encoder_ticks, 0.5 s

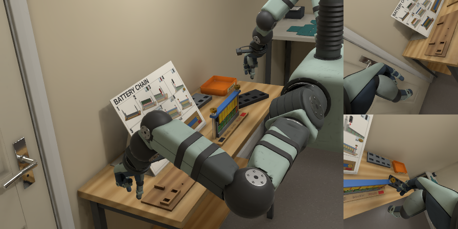R joints 166 23 8 139 51 2 37, 388 -349 1034, 0 1 -100, 60 -80 -1, 38, tips 13 14 104, 20 65 105, 5 65 105, -9 33 55. L joints 150 98 50 112 74 -3 -93, 412 419 994, 0 0 -100, -94 35 0, 16, tips 13 -19 105, 13 -60 105, 5 -36 62, -9 -34 55. Torso joints 744. Base. Camera -142 1116 1623, 47 -77 -43, -87 -49 -7
3936,2313,2136,3626,2629,2074,2473,38,13,14,104,20,65,105,5,65,105,-9,33,55,3752,3162,2616,3324,2888,2016,995,16,13,-19,105,13,-60,105,5,-36,62,-9,-34,55,744,0,0,2048

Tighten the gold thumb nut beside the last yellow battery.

3954,2317,2134,3642,2620,2076,2460,38,13,14,105,20,65,105,5,65,105,-9,33,55,3752,3162,2615,3325,2888,2017,995,17,13,-19,105,13,-59,105,5,-36,63,-9,-34,54,744,0,0,2048
